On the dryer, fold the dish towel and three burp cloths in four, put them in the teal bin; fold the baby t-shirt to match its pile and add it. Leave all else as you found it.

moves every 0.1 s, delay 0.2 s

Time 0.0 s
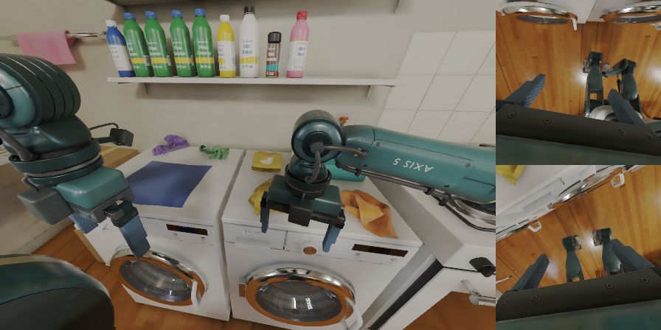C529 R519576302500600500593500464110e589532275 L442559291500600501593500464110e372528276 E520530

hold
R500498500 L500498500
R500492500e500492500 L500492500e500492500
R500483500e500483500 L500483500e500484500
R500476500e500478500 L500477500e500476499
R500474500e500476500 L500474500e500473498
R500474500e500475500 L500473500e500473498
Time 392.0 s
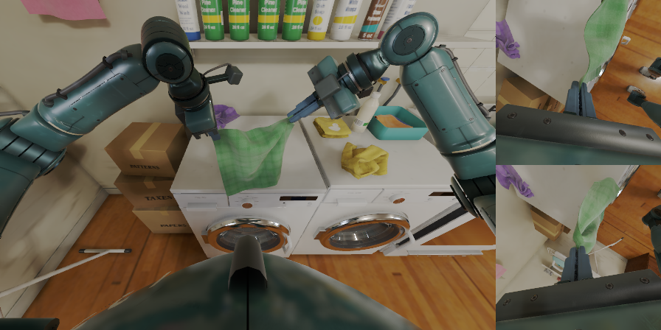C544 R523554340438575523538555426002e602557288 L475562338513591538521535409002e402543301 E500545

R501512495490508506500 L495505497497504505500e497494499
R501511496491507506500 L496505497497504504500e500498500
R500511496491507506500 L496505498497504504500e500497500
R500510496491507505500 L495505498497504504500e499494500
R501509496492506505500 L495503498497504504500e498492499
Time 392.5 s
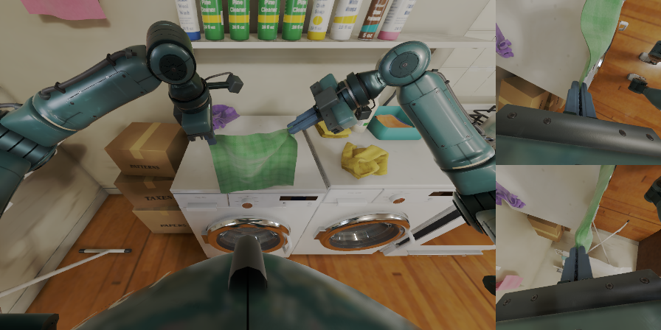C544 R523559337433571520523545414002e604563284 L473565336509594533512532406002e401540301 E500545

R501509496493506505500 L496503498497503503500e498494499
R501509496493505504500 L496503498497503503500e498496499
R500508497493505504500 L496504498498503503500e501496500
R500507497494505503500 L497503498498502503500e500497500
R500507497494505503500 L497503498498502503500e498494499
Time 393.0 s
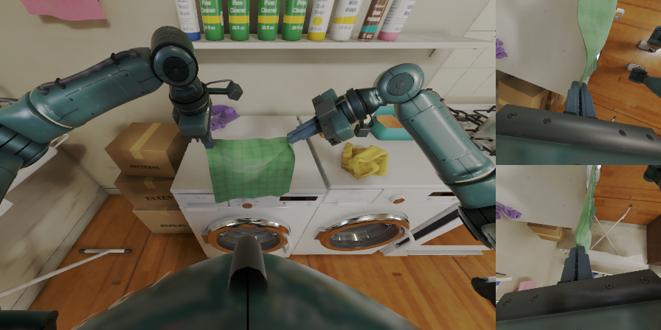C544 R523565335428567517508533406002e607567279 L471567335504596527503527404002e400538301 E500545

R501506498495504503500 L497503498498502502500
R501504498496503503500 L498502499499502502500e499493499
R500503499 Le499493499
L500500500
hold
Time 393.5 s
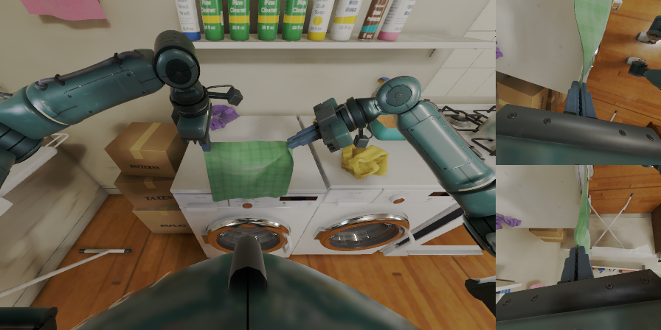C544 R523568333426565517499525403002e608569276 L469569334501597524499524403002e400535300 E500545

hold
hold
hold
hold
hold
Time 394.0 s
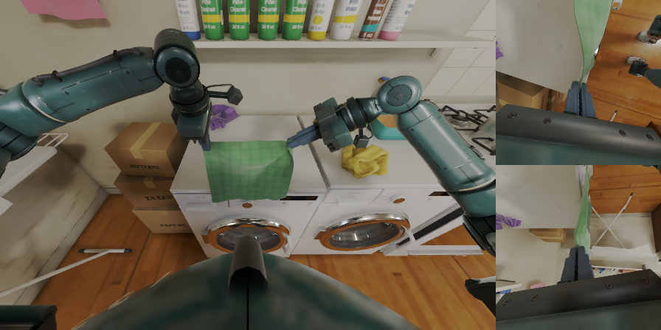C544 R523568334426565517499525403002e608569276 L469568334501597524499525403002e399533300 E500545

hold
hold
hold
hold
hold
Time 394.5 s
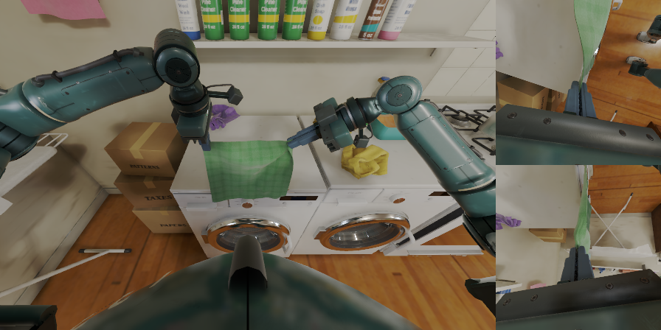C544 R523568334426565517499525403002e608569276 L469568334501597525499525403002e399533300 E500545

hold
hold
R500503502499501499500 L500503501499500500500
R500507504 L499506503
R500509505499501498500 L499509504499500500500
R501511505498501498500 L499511505498500500500
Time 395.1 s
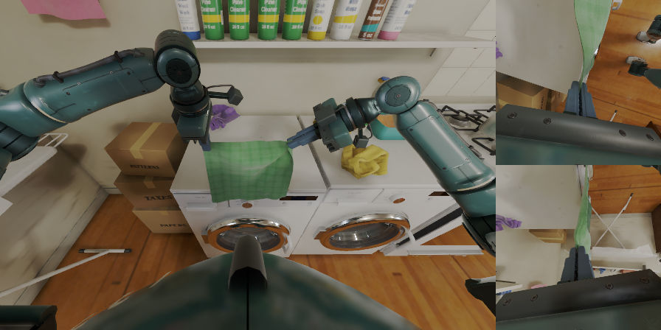C544 R523569334427566517499524403002e608569276 L469569335501597524499524403002e399534300 E500545

R501512506498501497500 L499512506
R501514508498501497500 L499513507498501500500
R501513510498501497500 L499513509
R501513512 L499513511499500500500
R501511515499500499500 L500511514499500500500
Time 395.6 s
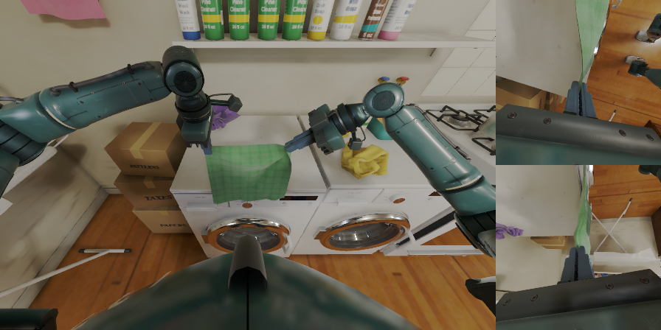C544 R524575337430569516499521402002e606570277 L469575338501598521499521402002e400537300 E500545

R501510518499501499500 L500510517499500500500
R501510519 L500510519499500500500
R500511519499500499500 L500511520499500500500
R500510521499500499500 L500511520
R500510522 L500511521499500500500
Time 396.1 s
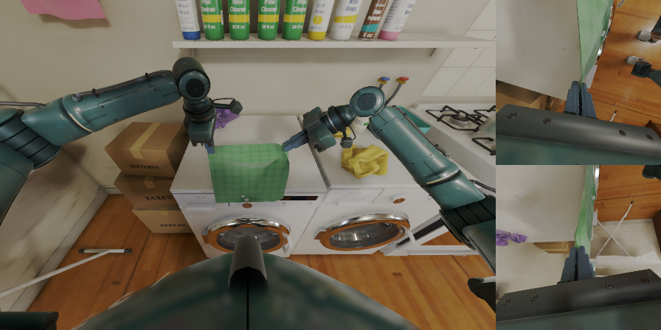C544 R524581346431571515498519402002e603571281 L469581346500598519499519402002e402539302 E500545

R501511521499501499500 L500511521
R501511521 L500511521
R500510522500501499500 L500510522
R500510523501501499500 L500509523
R501509524502500499500 L500509523502500500500
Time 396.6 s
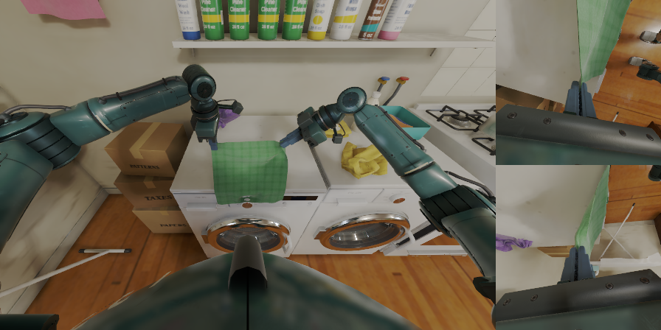C544 R525587357433573514499517401002e596571286 L468587358500598518499518402002e407542304 E500545

R501507524503500500500 L500508523503500500500
R500506523503501500500 L500507523503500500500
R500506523503501500500 L500507522503500500500
R500506522503500500500 L500507522503500500500
R501507521503500500500 L500506521503501500500e511500503
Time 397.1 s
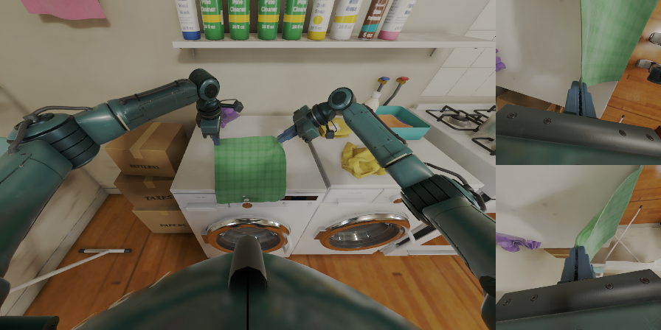C544 R525591368433573516499520402002e589570292 L469591369500598520499520402002e414544306 E500545

R501506520504501500500 L500506520503500500500e511498503
R500506519504501500500 L501505519504500500500
R500505518505501500500 L500505518505500500500
R500504517506500500500 L500505516506500500500
R501504515506500500500 L500504514506500500500
